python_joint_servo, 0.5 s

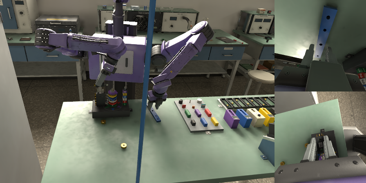R joints 118 18 89 118 56 144 120, 326 -61 184, 14 -43 -89, -98 -20 -5, 21. L joints 157 46 11 136 -28 -69 79, 295 232 36, -32 -12 -94, 36 -93 0, 35. Torso joints 621. Base. Camera 1267 162 698, -86 -2 -51, -6 100 5
right.servo_j([2.059, 0.305, 1.551, 2.054, 0.971, 2.518, 2.095])
right.gripper.move(0.021)
left.servo_j([2.748, 0.799, 0.200, 2.372, -0.487, -1.206, 1.379])
left.gripper.move(0.035)
torso.move(0.621)
base.move(0.000, 0.000, 0.000)

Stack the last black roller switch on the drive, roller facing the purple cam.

right.servo_j([2.003, 0.283, 1.512, 2.057, 0.947, 2.496, 2.128])
right.gripper.move(0.000)
left.servo_j([2.694, 0.788, 0.204, 2.367, -0.532, -1.154, 1.371])
